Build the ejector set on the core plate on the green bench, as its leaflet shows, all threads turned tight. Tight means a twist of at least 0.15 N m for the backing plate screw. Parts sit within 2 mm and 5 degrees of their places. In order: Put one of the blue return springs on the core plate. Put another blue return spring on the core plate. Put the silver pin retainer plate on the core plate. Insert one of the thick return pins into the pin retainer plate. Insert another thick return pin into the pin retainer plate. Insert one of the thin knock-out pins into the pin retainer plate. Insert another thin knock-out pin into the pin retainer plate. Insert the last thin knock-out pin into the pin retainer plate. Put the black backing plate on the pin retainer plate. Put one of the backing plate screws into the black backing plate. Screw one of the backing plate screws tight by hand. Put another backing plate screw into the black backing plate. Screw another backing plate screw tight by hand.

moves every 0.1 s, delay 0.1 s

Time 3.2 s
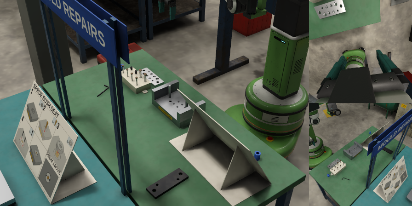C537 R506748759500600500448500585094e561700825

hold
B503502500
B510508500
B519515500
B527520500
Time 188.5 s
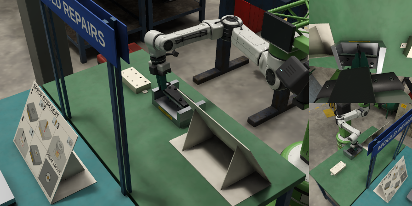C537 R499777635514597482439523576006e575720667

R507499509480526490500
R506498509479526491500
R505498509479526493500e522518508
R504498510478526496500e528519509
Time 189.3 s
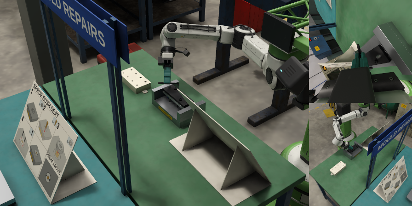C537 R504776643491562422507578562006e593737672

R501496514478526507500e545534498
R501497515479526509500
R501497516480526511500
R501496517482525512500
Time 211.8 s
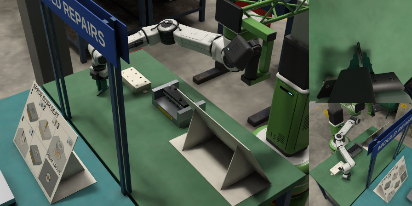C537 R423807675500600501418500557016e508729680

R518458494e516470516
R520461493e517471515
R519467493e516475512
R516476494e511482508
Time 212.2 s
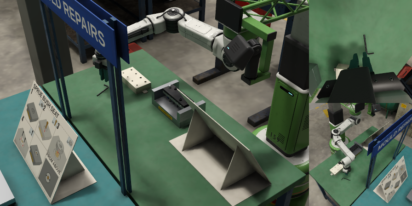C537 R430788673500600501418499557016e514717687

R510483496
R506491498
R502496499
hold
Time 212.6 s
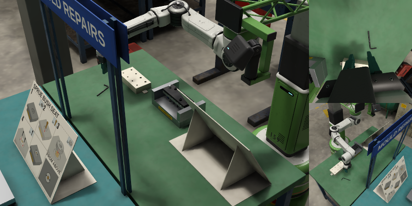C537 R435781671500600501418499557040e518711690

R500500500
hold
hold
hold
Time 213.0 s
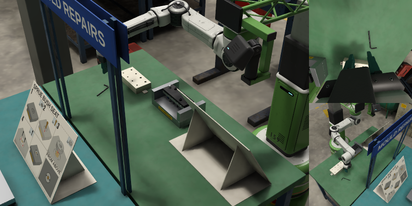C537 R435780671500600501418500557040e518711690

hold
hold
hold
hold
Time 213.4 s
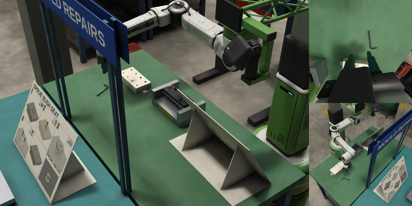C537 R435780671500600501418500557040e518711690

done
